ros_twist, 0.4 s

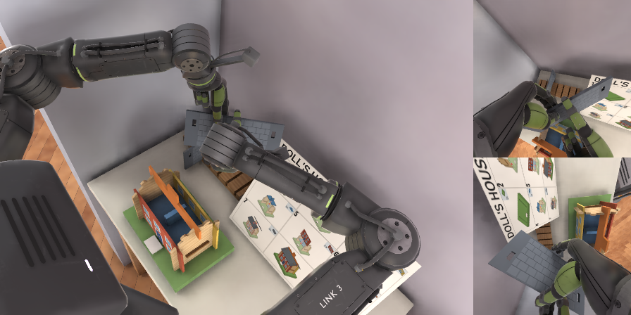R 513 -62 1088, 91 25 -32, -31 -6 -95, 96, tips 15 -12 123, 24 105 124, 7 106 125, -10 40 66, -21 39 59. L 520 -22 1118, -29 -27 -92, -91 -23 35, 1, tips 15 -38 125, 24 -55 125, 7 -54 126, -10 -43 56, -22 -42 51. Base. Camera 7 -214 1744, 56 16 -81, 36 -93 7

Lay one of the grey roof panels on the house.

right_twist: {linear: {x: 0.006, y: 0.001, z: 0.008}, angular: {x: 0.00, y: 0.00, z: 0.00}}
right_gripper: {position: 0.086}
right_thumb: {thumb_x: 0.001, thumb_y: 0.006, thumb_z: 0.004}
right_index: {index_x: 0.000, index_y: -0.015, index_z: 0.001}
right_middle: {middle_x: 0.000, middle_y: -0.021, middle_z: 0.000}
right_ring: {ring_x: 0.000, ring_y: 0.000, ring_z: 0.000}
right_little: {little_x: 0.000, little_y: 0.000, little_z: 0.000}
left_twist: {linear: {x: -0.001, y: 0.000, z: 0.001}, angular: {x: 0.00, y: 0.00, z: 0.00}}
left_gripper: {position: 0.000}
left_thumb: {thumb_x: 0.000, thumb_y: 0.000, thumb_z: 0.000}
left_index: {index_x: 0.000, index_y: 0.000, index_z: 0.000}
left_middle: {middle_x: 0.000, middle_y: 0.000, middle_z: 0.000}
left_ring: {ring_x: 0.000, ring_y: 0.000, ring_z: 0.000}
left_little: {little_x: 0.000, little_y: 0.000, little_z: 0.000}
cmd_vel: {linear: {x: 0.000, y: 0.000}, angular: {z: 0.000}}
